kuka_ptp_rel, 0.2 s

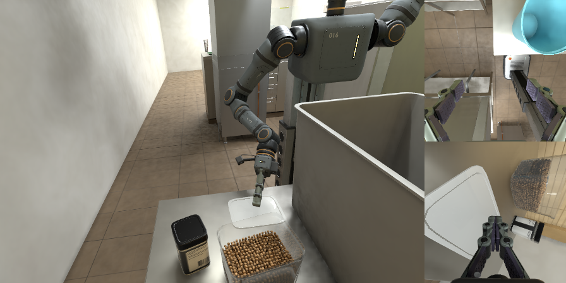R joints -28 35 114 -17 -46 -26, 462 -416 45, 73 -38 -57, 51 -26 82, 0. L joints 4 146 110 145 -77 12, 402 337 444, 0 0 -100, 0 -100 0, 106. Torso joints 852. Camera 971 -574 540, -89 5 -46, 10 99 -7

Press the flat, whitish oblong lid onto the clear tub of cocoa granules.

R: PTP_REL {A1 0.94, A2 -2.50, A3 -2.64, A4 -1.36, A5 2.19, A6 -1.08}
R: GRIP(0.4)
L: PTP_REL {A1 -0.07, A2 0.06, A3 -0.05, A4 0.05, A5 0.03, A6 -0.04}
